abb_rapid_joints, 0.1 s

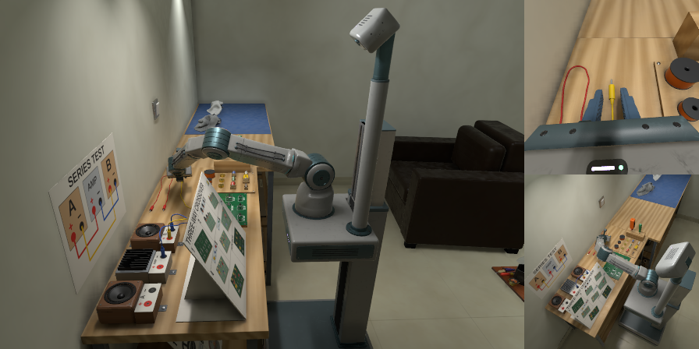R joints -8 68 -48 82 -17 23 -92, 640 -385 42, 9 -79 -61, -99 -13 2, 28. Torso joints 535. Base. Camera 319 1203 779, -4 -91 -42, -100 4 1
MoveAbsJ [-7.9,67.7,-48.5,82.3,-16.5,23.0,-91.6], vmax, fine, tool0;
g_MoveTo 27.9;
Set_torso [535.0];
Set_base [0.0,0.0,0.0];

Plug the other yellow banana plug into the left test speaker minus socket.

MoveAbsJ [-6.6,67.9,-47.6,81.0,-16.3,23.7,-92.0], vmax, fine, tool0;
